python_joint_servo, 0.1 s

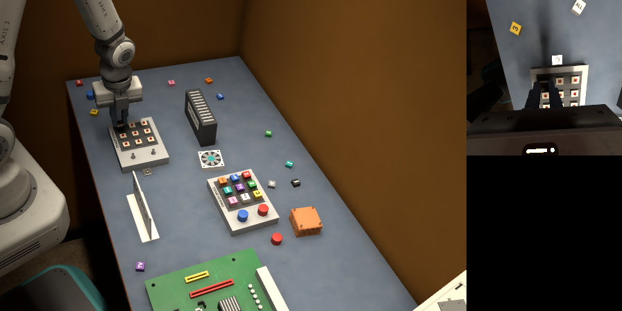R joints -12 23 137 7 19 -65, 410 85 60, 1 5 -100, 94 -33 0, 14. Torso joints 495. Camera -57 -707 880, 54 45 -71, 73 -68 12
arm.servo_j([-0.212, 0.406, 2.386, 0.127, 0.330, -1.139])
arm.gripper.move(0.014)
torso.move(0.495)

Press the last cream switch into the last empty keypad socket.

arm.servo_j([-0.212, 0.418, 2.386, 0.135, 0.316, -1.143])
arm.gripper.move(0.000)
